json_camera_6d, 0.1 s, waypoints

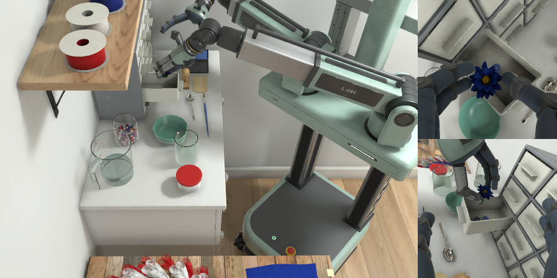R -90 -350 1454, -43 84 -33, -87 -48 -8, 126, tips 0 -75 146, 12 74 147, -12 74 147. L -147 -228 1412, -61 38 70, 67 -24 70, 35, tips 0 26 145, 12 -24 146, -12 -27 147. Camera 1083, 1 -67 -74
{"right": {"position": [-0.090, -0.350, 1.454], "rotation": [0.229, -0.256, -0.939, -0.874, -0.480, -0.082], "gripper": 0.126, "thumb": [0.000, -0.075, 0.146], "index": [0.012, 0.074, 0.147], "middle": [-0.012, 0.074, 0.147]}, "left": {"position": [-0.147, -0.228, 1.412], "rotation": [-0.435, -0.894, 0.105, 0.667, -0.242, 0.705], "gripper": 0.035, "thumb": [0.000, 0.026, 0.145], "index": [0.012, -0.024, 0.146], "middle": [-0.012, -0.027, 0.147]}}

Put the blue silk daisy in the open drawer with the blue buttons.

{"right": {"position": [-0.091, -0.349, 1.455], "rotation": [0.229, -0.256, -0.939, -0.874, -0.479, -0.083], "gripper": 0.126, "thumb": [0.000, -0.075, 0.146], "index": [0.012, 0.074, 0.147], "middle": [-0.012, 0.074, 0.147]}, "left": {"position": [-0.167, -0.223, 1.447], "rotation": [-0.399, -0.907, 0.133, 0.703, -0.210, 0.679], "gripper": 0.019, "thumb": [0.000, 0.024, 0.144], "index": [0.012, -0.024, 0.146], "middle": [-0.012, -0.025, 0.146]}}
